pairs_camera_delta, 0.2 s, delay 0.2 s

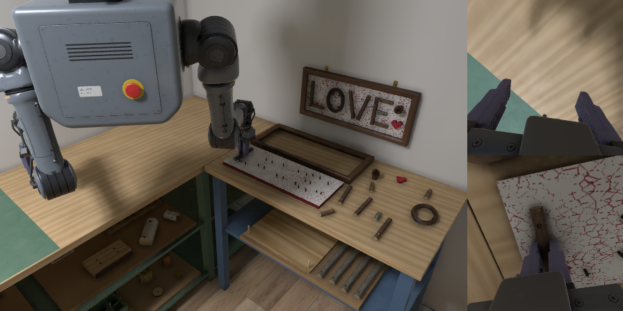R 44 -14 1632, 2 85 52, 75 33 -57, 14. L -687 55 1357, 2 85 52, 100 2 -7, 94. Base. Camera 869, -2 -85 -52

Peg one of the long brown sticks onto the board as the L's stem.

R: position x=+0 y=+1 z=+0 grip=+15 | L: position x=+0 y=+0 z=+0 | base forward=+0 left=+0 turn_left=+0.0
